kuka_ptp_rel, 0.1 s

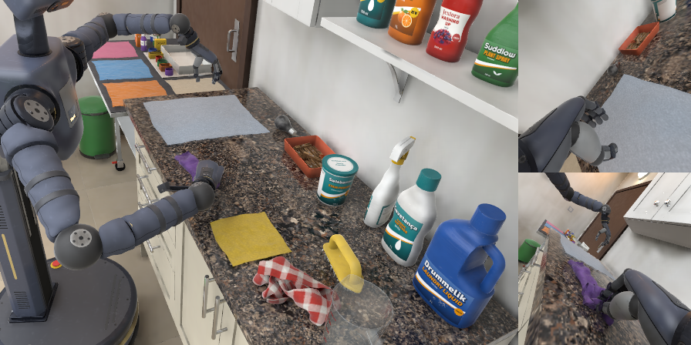R joints 45 53 -55 100 129 -44 -71, 504 -101 747, 11 58 -81, 14 79 59, 0, tips 16 39 126, 22 54 127, 1 50 126, -13 47 121, -28 49 109. L joints 93 81 -80 110 79 -68 26, 517 397 867, 0 0 -100, -100 8 0, 45, tips 15 -17 124, 21 -76 125, 4 -77 125, -13 -77 122, -28 -78 109. Torso joints 674. Base. Camera 434 -1147 1509, 18 81 -56, 98 -13 12

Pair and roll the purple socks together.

R: PTP_REL {A1 1.82, A2 0.13, A3 -1.35, A4 0.41, A5 -1.72, A6 -0.18, A7 2.38}
L: PTP_REL {A1 -0.02, A2 0.03, A3 -0.01, A4 -0.01, A5 0.01, A6 0.05, A7 -0.03}
L: GRIP(44.4)
